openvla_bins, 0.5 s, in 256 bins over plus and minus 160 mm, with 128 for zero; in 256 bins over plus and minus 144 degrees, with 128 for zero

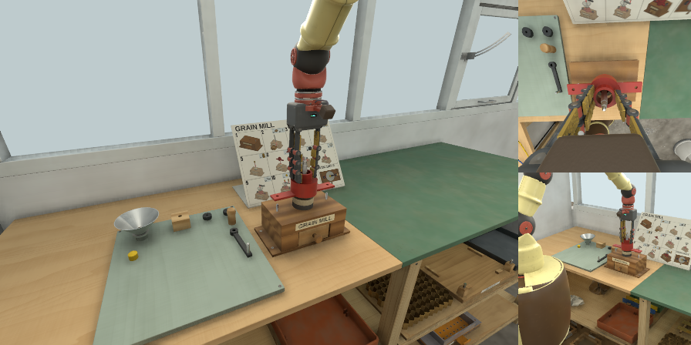R 121 -3 645, 3 93 37, 92 -17 35, 41. Base. Camera 428, -2 -92 -38

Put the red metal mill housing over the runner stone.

128 132 129 128 128 128 61 128 128 128
